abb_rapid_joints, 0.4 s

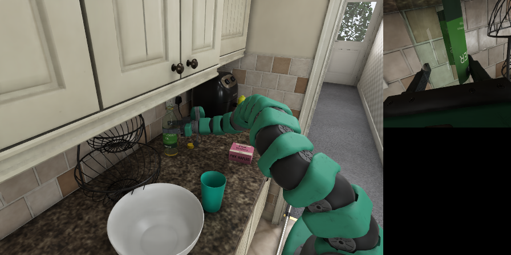R joints 11 23 29 14 73 24 -130, 736 -345 148, 93 34 -11, -35 94 0, 74. Torso joints 403. Camera 176 408 624, 44 -77 -46, -86 -50 2
MoveAbsJ [10.5,22.5,28.9,13.7,73.2,23.5,-129.9], vmax, fine, tool0;
g_MoveTo 73.5;
Set_torso [403.3];

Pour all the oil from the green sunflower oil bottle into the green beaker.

g_MoveTo 55.3;
